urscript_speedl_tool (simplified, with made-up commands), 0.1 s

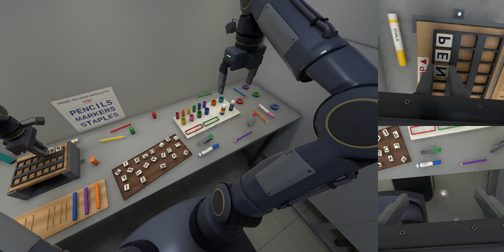R 157 271 413, 0 100 0, 89 0 46, 110. L -624 529 307, 0 100 0, 47 0 -88, 23. Base. Camera 648, 0 76 65, 100 0 0

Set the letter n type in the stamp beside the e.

right: speedl(in_tool([0.000, 0.000, 0.000, 0.00, 0.00, 0.00]), a=5)
right: rq_move(0)
left: speedl(in_tool([0.006, 0.001, 0.056, 0.00, 0.00, 0.00]), a=5)
left: rq_move(255)
set_base([0.000, 0.000, 0.00])
